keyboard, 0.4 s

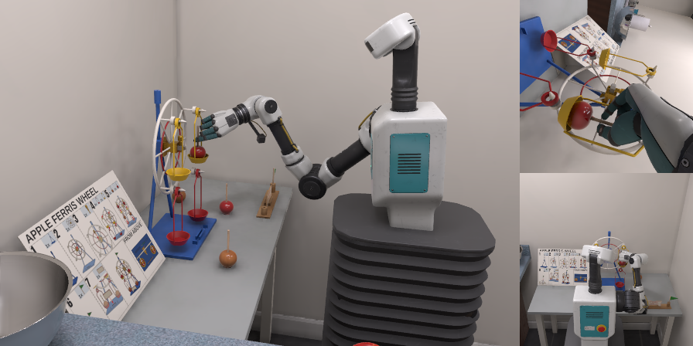R -177 436 1528, -88 45 13, -18 -5 -98, 2, tips 15 35 124, 16 59 125, 7 44 67, -10 41 59, -22 41 54. Base. Camera 738, 1 34 94, 100 -4 0

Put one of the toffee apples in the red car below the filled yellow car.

> z7 thumb 0 -1 0 index 0 1 0 middle 0 0 4 ring 0 0 5 little 0 -2 5
